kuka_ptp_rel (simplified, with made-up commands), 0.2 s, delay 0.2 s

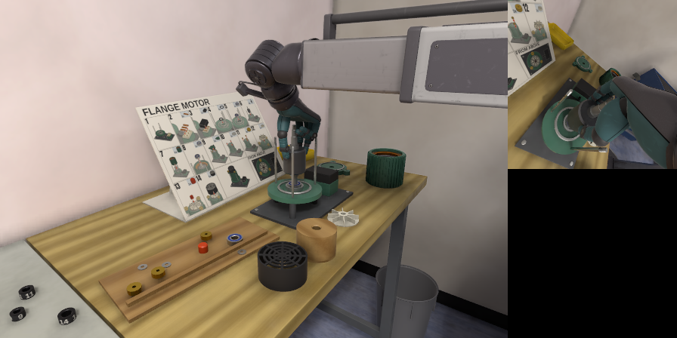R joints 4 91 145 -36 -93 92, 676 -148 975, 0 1 -100, -11 -99 -1, 46, tips 16 16 122, 23 77 123, 7 76 123, -8 29 64, -17 31 56. Torso joints 667. Base. Camera 296 501 1194, 58 -74 -33, -80 -60 -4

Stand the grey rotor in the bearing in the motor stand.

PTP_REL {A1 -0.02, A2 -0.47, A3 -0.1, A4 0.01, A5 0.37, A6 0.29}
GRIP(31.0)
